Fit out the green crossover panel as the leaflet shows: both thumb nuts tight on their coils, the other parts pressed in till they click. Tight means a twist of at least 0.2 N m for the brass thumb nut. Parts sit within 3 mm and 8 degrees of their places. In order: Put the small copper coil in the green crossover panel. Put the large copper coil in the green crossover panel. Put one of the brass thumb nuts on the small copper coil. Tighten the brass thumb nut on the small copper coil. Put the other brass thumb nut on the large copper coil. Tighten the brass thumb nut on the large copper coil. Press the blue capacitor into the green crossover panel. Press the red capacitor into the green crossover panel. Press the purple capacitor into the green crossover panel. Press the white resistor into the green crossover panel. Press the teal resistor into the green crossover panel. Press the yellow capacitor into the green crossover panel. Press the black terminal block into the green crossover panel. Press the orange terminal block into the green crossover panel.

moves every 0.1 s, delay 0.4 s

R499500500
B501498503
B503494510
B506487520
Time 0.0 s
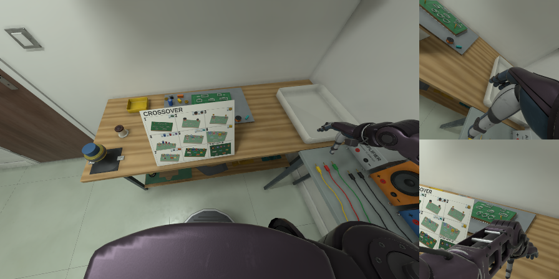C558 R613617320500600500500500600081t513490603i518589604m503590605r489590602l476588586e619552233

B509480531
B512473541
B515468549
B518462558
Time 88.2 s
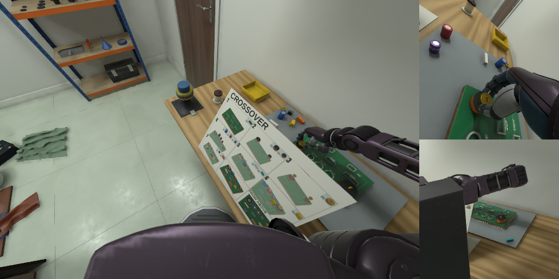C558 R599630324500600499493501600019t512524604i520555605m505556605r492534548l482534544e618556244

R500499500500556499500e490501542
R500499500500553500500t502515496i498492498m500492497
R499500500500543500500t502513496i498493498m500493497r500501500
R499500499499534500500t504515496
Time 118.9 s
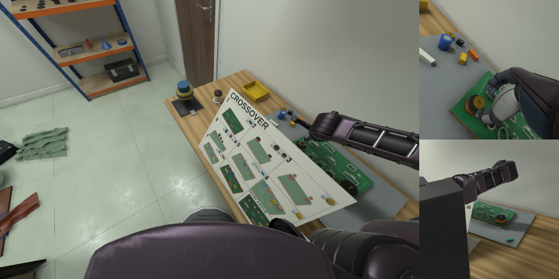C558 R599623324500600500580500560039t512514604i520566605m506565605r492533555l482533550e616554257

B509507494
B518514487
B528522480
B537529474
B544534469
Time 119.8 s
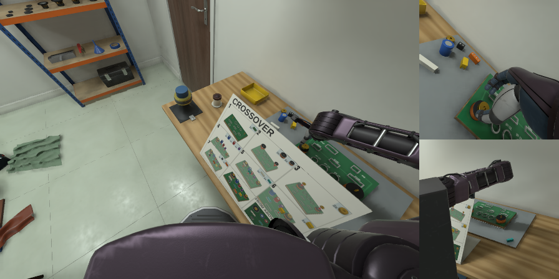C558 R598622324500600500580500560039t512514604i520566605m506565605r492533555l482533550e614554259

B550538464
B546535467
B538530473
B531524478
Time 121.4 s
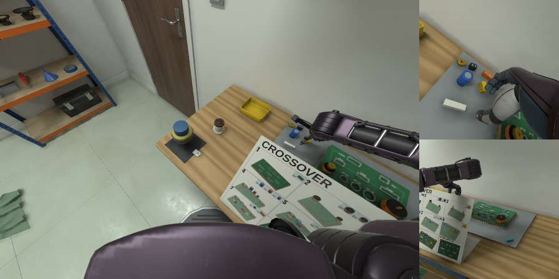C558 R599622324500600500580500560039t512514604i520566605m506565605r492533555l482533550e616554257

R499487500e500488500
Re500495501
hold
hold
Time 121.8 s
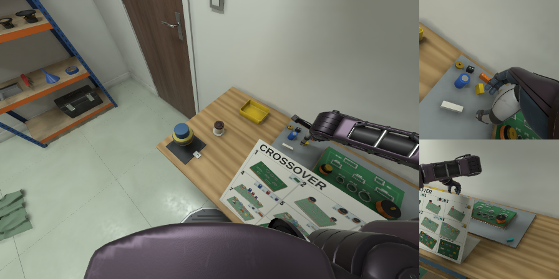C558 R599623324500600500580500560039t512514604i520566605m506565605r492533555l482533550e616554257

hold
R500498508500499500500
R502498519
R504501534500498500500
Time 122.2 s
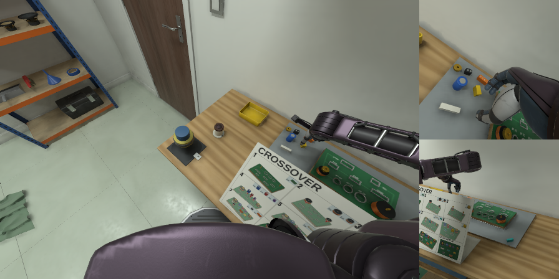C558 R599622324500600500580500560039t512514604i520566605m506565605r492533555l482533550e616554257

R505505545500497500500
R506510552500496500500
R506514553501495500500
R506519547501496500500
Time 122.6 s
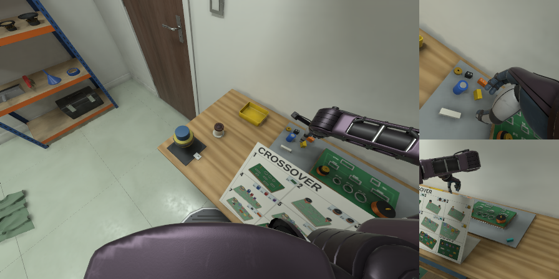C558 R600622331500600500579500561039t512514604i520566605m506565605r492533555l482533550e614554262

R504524539501497500500e479510532
R503524525e482510526
R501521513501499499500e489509513
R500512503
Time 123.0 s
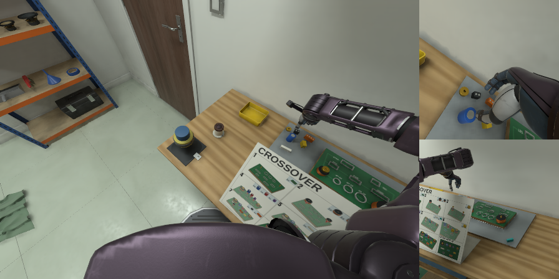C558 R602628350500600499575501566039t512514604i520566605m506565606r492533555l482533550e607556276

R499505500
hold
hold
hold
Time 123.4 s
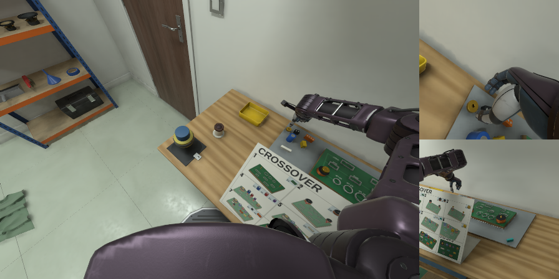C558 R603636357500600500574501567039t512514604i520566605m506565605r492533555l482533550e602559283

hold
R500498499
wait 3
R499507499
R499516498
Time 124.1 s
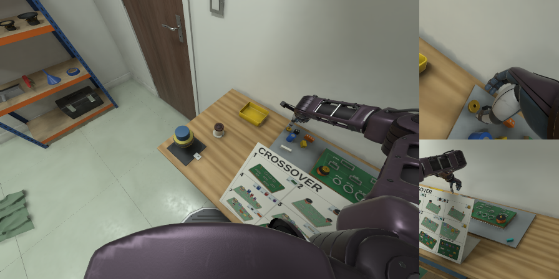C558 R603636357500600500574500567039t512514604i520566605m506565605r492533555l482533550e602559283

R499523498
R499524499
R499521499
R499515499
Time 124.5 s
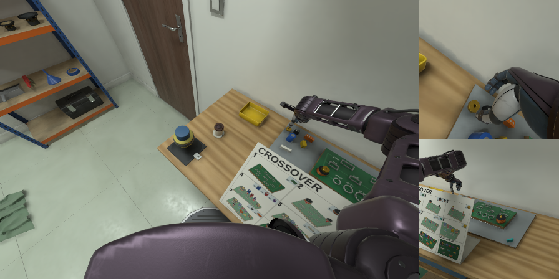C558 R603638357500600500574500567039t512514604i520566605m506565605r492533555l482533550e602561284

R499508499
hold
hold
hold
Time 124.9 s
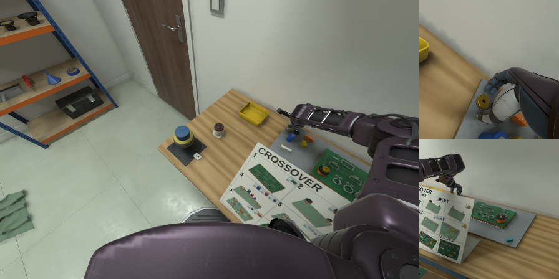C558 R603647356500600500574500567039t512514604i520566605m506565606r492533555l482533550e600565285

Rt501505500i500495500m499494500
hold
hold
Rt500504500i500496500m500494499
Rt500504500i500496500m500495500
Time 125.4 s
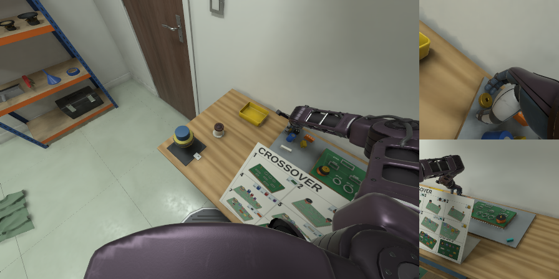C558 R603648357500600500574500567038t512514604i520565605m506564606r492533555l482533550e599566285

Ri500496500m500495500
Rt500504500i500496500m500495500
Rt500499500i500496500m501500500
Ri500496500
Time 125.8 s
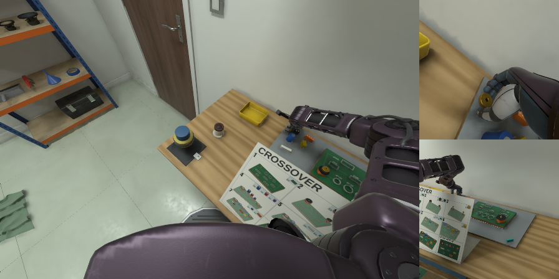C558 R603648357500600500574500567025t513520604i520559605m505557605r492533555l482533550e599566285

Ri500496500m500501499
Rt500506499i500499500m500496499
Rt501512498i499497499m499493498r500501498l500500498
Rr500500497
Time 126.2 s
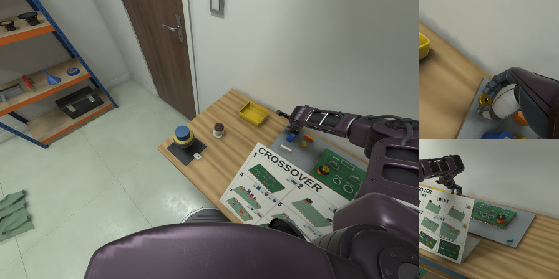C558 R603648357500600500574500567023t513520605i520555605m506556606r492533555l482533550e599566285

Rt501512497i499495498l501500498
R500493499t501512497m500494498r500500498l501500498
R500483499r500500498
R499469499r500500498l500500498e508483495
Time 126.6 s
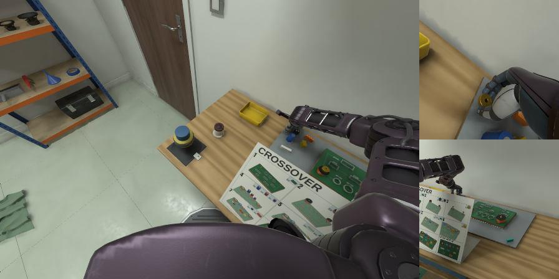C558 R603648357500600500574500567020t513521604i520554605m505554605r492534554l482533549e599566285

R498457499r500500498l500500498e510477492
R499451499t500513496m500493497r500500498e511477490
R499453500t501515496i499494498m500492497r500500498l500500498e510478488
R499466499t501516495i499493498m500491496
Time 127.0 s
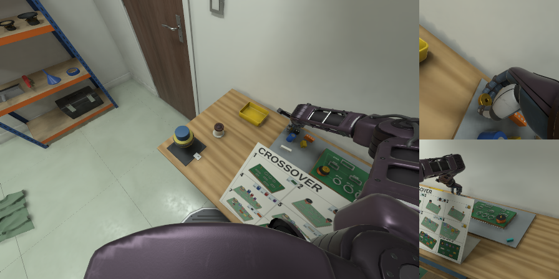C558 R603642356500600500574500567020t513522604i520554605m505554605r492533551l483533547e601563284

R499482499t501517495i499492498r499501498l500501498
Rt500511497i499495499m499493497
hold
Rr500501499l500501499
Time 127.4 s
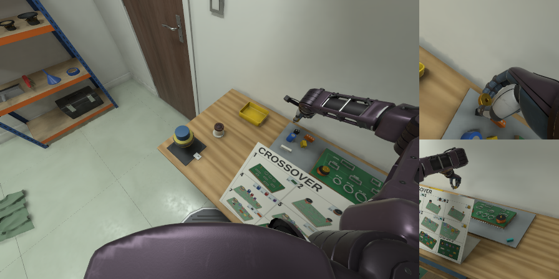C558 R603626357500600500574500567019t513522604i520554605m506554605r492533549l482533544e605555280

Rt501512497 B500499500
B496495497
B489486493
Rr500501500 B480476489
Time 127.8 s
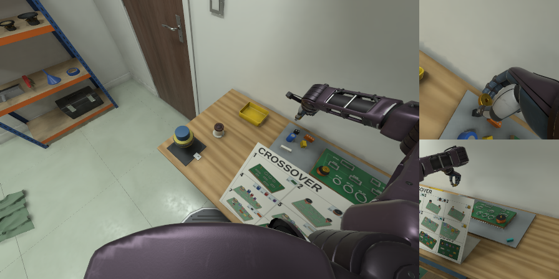C558 R603624356500600500574500567020t512522604i520554605m505554605r491534547l482534543e605554280

B473466485
B466459480
R500499499 B462453477
B458450476
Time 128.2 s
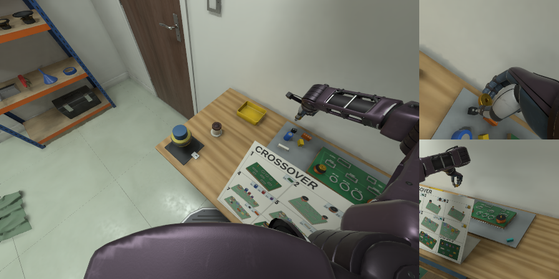C558 R604624356500600500574500567020t513522604i520554605m505554605r492535547l482535543e606554278

B458449476
B459450476
B462453477
B466459480
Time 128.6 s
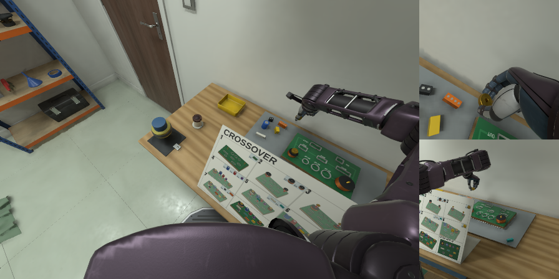C558 R604624356500600500574500567020t513522604i520554605m505554605r492536547l482535543e605554280

B472466484
B479474488
B488484493
hold
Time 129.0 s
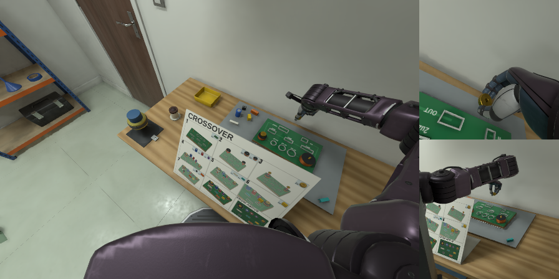C558 R603625357500600500574500567020t513522604i520554605m505554605r492536547l482535543e604554281

Rt500512497
hold
hold
hold
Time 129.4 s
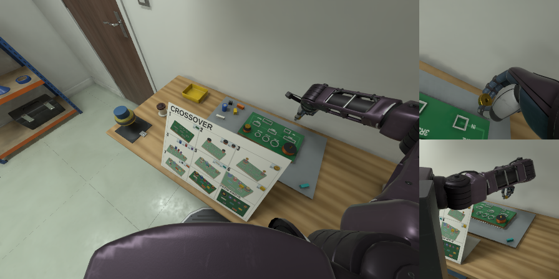C558 R603624357500600500574500567020t513522604i520554605m505554605r492536547l482535543e604554281

hold
hold
hold
R498498497500494500500
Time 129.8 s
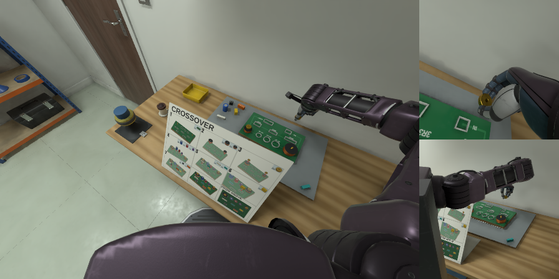C558 R603624357500600500574500567020t512522604i520554605m505554605r492536547l482535543e605554280

R497497494500488500500
R496497489500479500500
R495498486500471500500
R495499484500466500500
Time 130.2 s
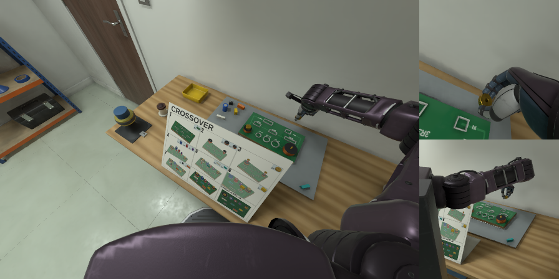C558 R603624356500600500573500568020t512522604i520554605m505554605r492536547l482535543e605554279

R494499483501464500500
R493500483501462500500t500514496i499494498m500492497
R493500483500462500500t500516496i499493498
R494501483499462500500t500517495m500491496
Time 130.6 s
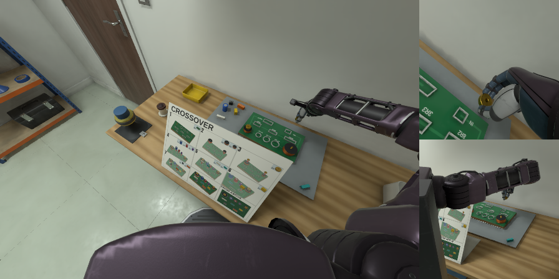C558 R602624352500600499546500589020t512522604i520554605m505554605r492536547l482535543e610554271

R494501483500463501500t501517495
R494501483500463501500
R493501483500462500500
R493501483500462500500
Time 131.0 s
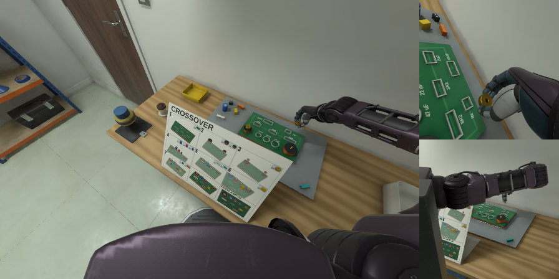C558 R600624345501600499497501600019t511522604i519554605m505554605r492536547l482535543e614554262

R492501484500462501500e499504503
R492501484500461501500e497504507
R492502484500461500500e496503512
R493503483500462500500
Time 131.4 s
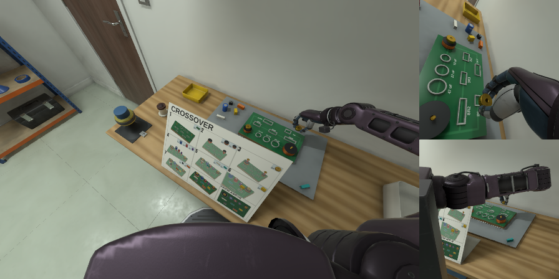C558 R598625339501600500450501587019t511522604i520554605m505554605r492536547l482535543e615556259

R493504483500462500500
R494504483500462500500
R494505483500462500500
R494506485500465500500t503517495m500490496
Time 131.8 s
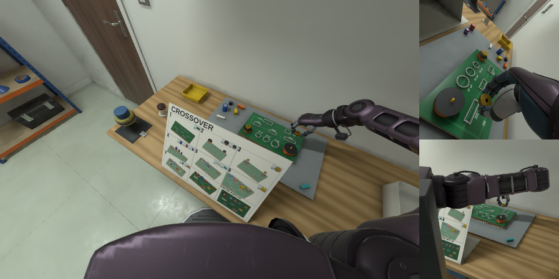C558 R595626333500600500414500552019t511522604i520554605m505554605r492536547l482535543e614557262

R494507486500469499500
R495509489499476499500t503514496i499494498m500492496
R497509492499483499500t501511497i500496499m500493497e494502511
R497506496500491500500
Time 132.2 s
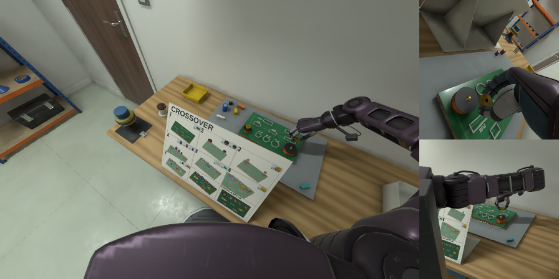C558 R593628327499600501400499505019t511522604i520554605m505554605r492536547l482535543e611559268

Rt500512497
hold
hold
R499501499
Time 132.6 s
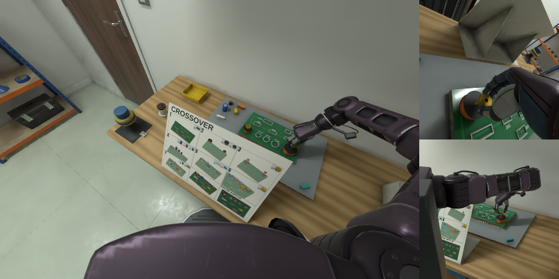C558 R592632324500600500402500480020t513521604i520554605m506553605r492536547l482535543e609560272

R499502499
R499505499
R499506499
R499507499
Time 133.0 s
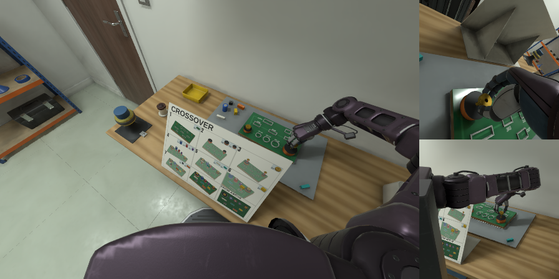C558 R592632324500600500402500480020t512522604i520554605m506554605r492536547l482535543e609561272

R499506499
R499506499
R499505499
hold
